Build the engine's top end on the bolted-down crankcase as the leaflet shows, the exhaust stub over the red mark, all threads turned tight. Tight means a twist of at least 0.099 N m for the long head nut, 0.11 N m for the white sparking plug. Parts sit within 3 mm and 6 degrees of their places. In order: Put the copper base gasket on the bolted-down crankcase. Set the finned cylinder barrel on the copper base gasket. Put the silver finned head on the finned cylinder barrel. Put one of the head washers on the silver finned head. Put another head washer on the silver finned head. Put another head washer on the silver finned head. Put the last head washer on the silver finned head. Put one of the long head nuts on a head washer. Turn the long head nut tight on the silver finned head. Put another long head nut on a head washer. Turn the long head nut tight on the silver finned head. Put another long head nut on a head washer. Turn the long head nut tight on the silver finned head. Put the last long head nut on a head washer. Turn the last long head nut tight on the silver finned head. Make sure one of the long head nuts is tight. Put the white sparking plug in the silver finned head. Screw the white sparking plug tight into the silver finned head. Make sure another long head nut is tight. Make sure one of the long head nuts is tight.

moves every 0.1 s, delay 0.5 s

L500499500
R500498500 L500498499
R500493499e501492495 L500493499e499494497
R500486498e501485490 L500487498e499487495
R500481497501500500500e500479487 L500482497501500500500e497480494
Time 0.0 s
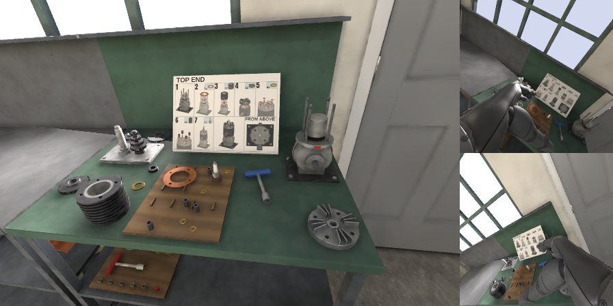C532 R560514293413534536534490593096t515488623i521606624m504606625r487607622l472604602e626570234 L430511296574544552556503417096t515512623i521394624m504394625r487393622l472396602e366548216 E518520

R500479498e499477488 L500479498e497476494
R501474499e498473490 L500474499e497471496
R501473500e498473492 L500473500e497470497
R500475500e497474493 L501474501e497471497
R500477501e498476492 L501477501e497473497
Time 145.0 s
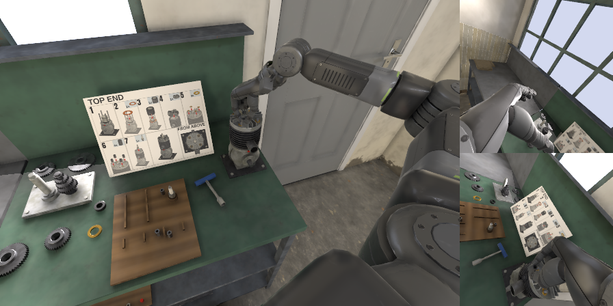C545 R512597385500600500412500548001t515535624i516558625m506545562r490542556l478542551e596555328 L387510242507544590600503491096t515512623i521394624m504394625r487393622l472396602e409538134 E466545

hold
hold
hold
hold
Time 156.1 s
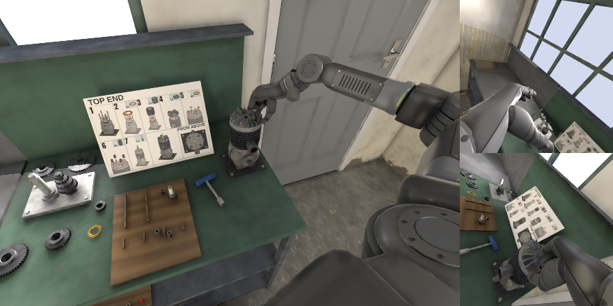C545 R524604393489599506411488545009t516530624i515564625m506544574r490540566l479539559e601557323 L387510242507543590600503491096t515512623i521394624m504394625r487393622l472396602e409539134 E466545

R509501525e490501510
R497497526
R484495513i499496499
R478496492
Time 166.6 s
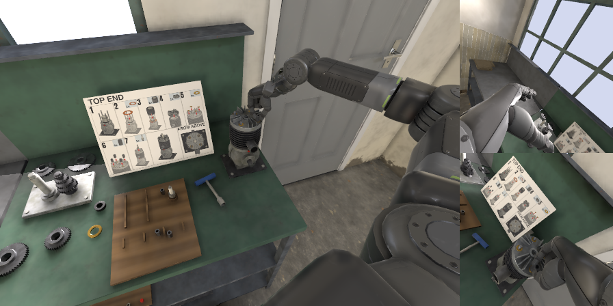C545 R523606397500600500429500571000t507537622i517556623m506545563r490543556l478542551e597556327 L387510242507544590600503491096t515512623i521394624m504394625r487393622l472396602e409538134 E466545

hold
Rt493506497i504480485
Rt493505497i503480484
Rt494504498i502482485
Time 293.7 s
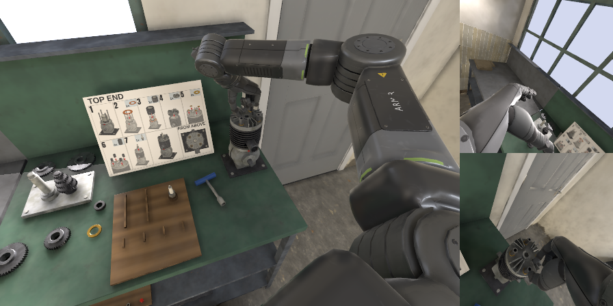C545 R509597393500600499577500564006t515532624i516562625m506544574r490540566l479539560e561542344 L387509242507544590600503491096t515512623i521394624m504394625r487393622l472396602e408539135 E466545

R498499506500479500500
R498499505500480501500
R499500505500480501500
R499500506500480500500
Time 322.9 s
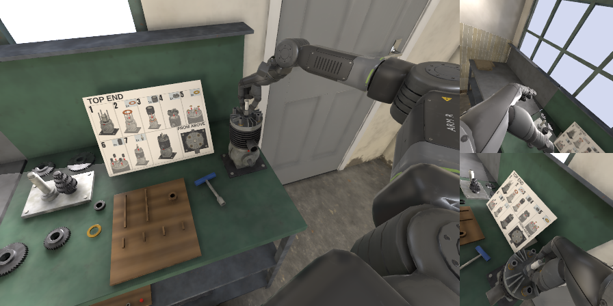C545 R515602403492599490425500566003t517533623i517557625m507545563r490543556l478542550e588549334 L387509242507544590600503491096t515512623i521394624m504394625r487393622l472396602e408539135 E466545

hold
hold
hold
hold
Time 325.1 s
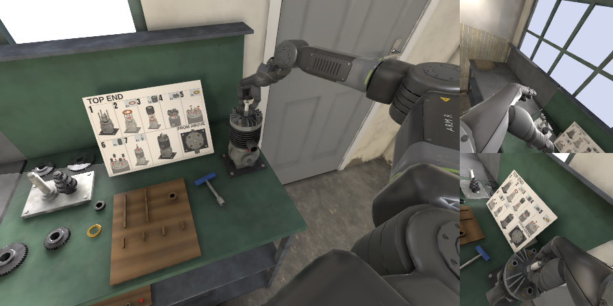C545 R514602403492599491425500566007t515530624i516559626m506545562r490543556l478542550e588550334 L387509242507544590600503491096t515512623i521394624m504394625r487393622l472396602e407539135 E466545

R499501499
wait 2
R500502499
R500504499
R500505499
R500507499
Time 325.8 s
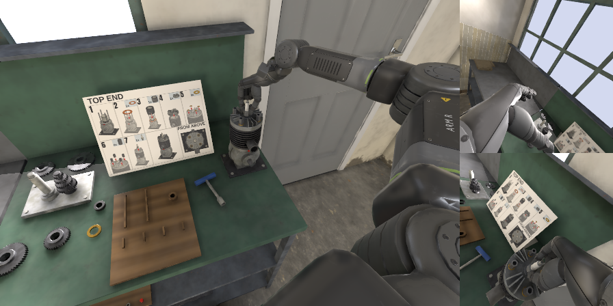C545 R514602403492599490425500566007t515530624i516559626m506545562r490543556l478542550e588550334 L387509242507544590600503491096t515512623i521394624m504394625r487393622l472396602e408539135 E466545

R499499500
hold
R499500500500500500500
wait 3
R500495499t506529488i505471486
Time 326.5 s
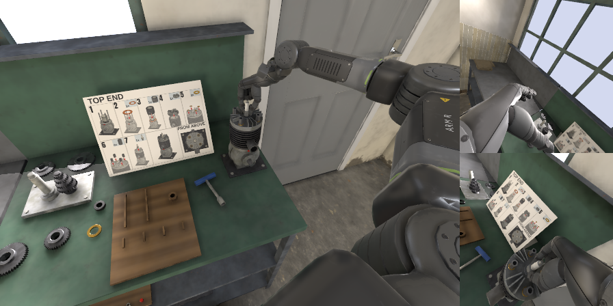C545 R515602403492599490425500566007t516530624i516560626m506545562r490543556l478542550e588550334 L387509242507544590600503491096t515512623i521394624m504394625r487393622l472396602e408539135 E466545

R500491499
hold
R499491499
hold
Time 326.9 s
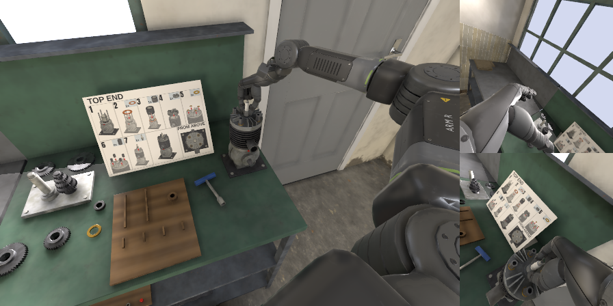C545 R514602403492599490425500566007t516530624i517559626m506545562r490543556l478542550e588550334 L387509242507544590600503491096t515512623i521394624m504394625r487393622l472396602e408539135 E466545

hold
R499492499499500501500
R499491500498501501500
R499492500498501501500
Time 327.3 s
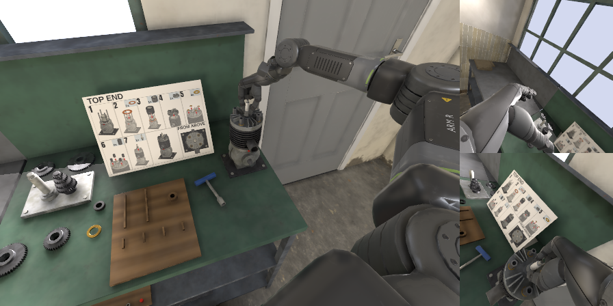C546 R515602402492599490425501566007t517530624i516560626m506545562r490543556l478542550e588550333 L387509242507544590600503491096t515512623i521394624m504394625r487393622l472396602e408539134 E466545

R499494499
R499495499t503529488
R499497499
hold
R499497499
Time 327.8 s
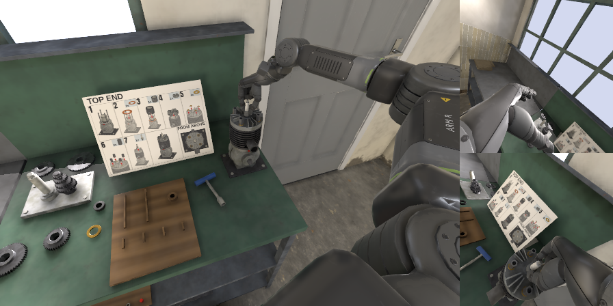C546 R515602402492599488425502566007t517530624i516560626m506545562r490543556l478542550e588550333 L387509242507544590600503491096t515512623i521394624m504394625r487393622l472396602e408539134 E466545

hold
hold
R499498499
R498500499
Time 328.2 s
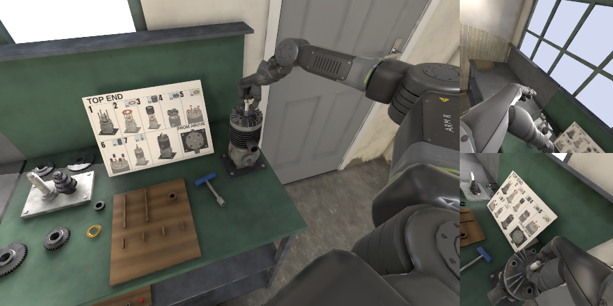C546 R514602403491599488425501567007t517530624i516559626m506545562r490543556l478542550e587550334 L387509242507544590600503491096t515512623i521394624m504394625r487393622l472396602e408539134 E466545

R498502498
R499503498
R500504498
R500505498
R501504499
hold
R501504500
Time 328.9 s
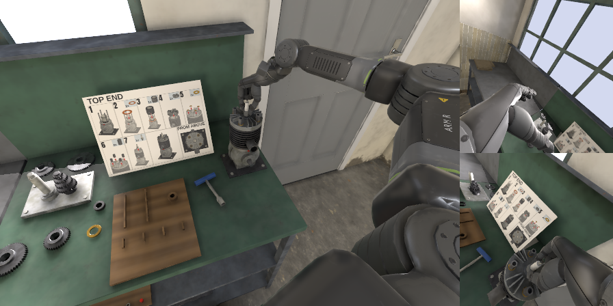C545 R514602403490599488425501567007t517530624i516559626m506545562r490543556l478542550e587550334 L387509242507544590600503491096t515512623i521394624m504394625r487393622l472396602e407539135 E466545

R500504501
R499503501t502529489
R498503501
R498504500
R498503499
hold
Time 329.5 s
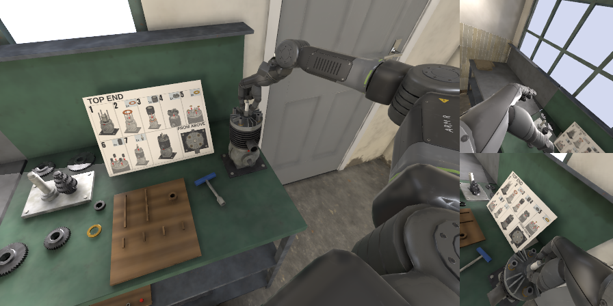C545 R515602403490599488425500567007t517530624i516559626m506545562r490543556l478542550e587551334 L387509242507544590600503491096t515512623i521394624m504394625r487393622l472396602e408539135 E466545

R499503499
R500503499
hold
hold
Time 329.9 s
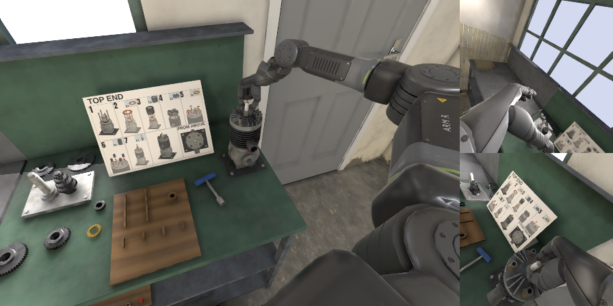C545 R514602403490599488425501567007t517529625i516559626m506545562r490543556l478542550e587551335 L387509242507544590600504491096t515512623i521394624m504394625r487393622l472396602e407539135 E466545

hold
R500504499
R500506499
R500507499
R500509499
R499500500
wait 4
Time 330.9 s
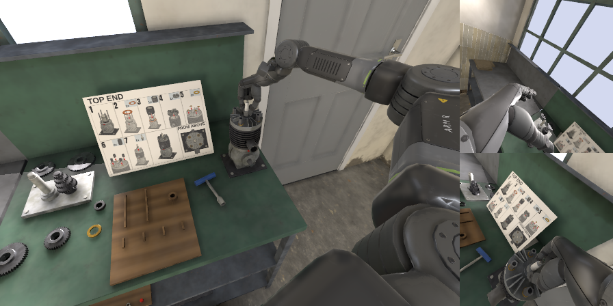C545 R514602403490599488426500567007t517530625i516559626m506545562r490543556l478542550e587551335 L387509242507544590600503491096t515512623i521394624m504394625r487393622l472396602e407539135 E466545

hold
R500500499t501516496i503485495
Rt501500500i500499500
Rt500499500i500501500
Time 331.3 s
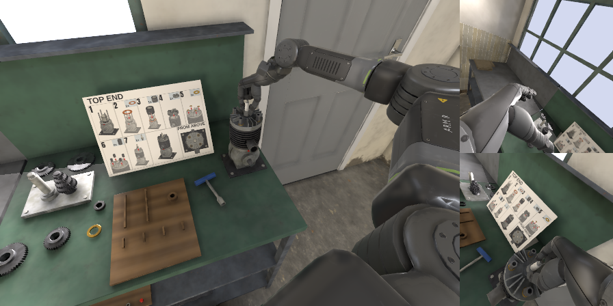C545 R514602403491599488425501567007t516529625i516559626m506545562r490543556l478542550e587551334 L387509242507544590600503491096t515512623i521394624m504394625r487393622l472396602e407539135 E466545

Rt500498500
Rt500498499i500501499
Rt500497499i499502499
Rt500495500i500508499m500499504r500498503l500499503
Rt499498500i499508499r500499503
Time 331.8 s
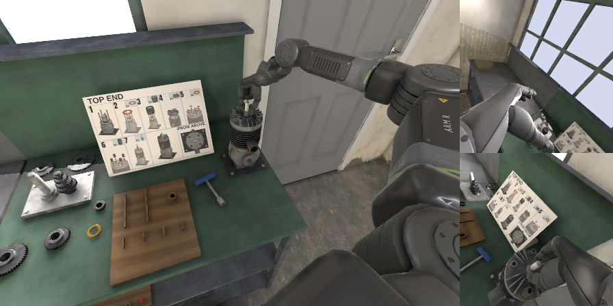C545 R514602403491599488425501567009t516528625i516561626m506545562r490543556l478542550e587551334 L387509242507544590600503491096t515512623i521394624m504394625r487393622l472396602e408539135 E466545

Rt499500500i500504500m500499508r500498507l501498506
Rm500500506l500499503
R499498500501500499500m500500506r500500504
R499495498505500496500m500499503r500500502l500500502
